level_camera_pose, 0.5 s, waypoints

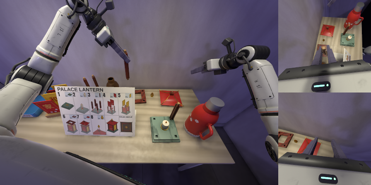R 371 321 505, -9 71 70, 99 0 13, 60. L -64 220 466, 54 82 16, 28 0 -96, 19. Base. Camera 585, 0 71 70, 100 0 0
R593580376491571570599500513060 L484555366554582516528500404019 B500500500

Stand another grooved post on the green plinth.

L524560339556582509517500401000
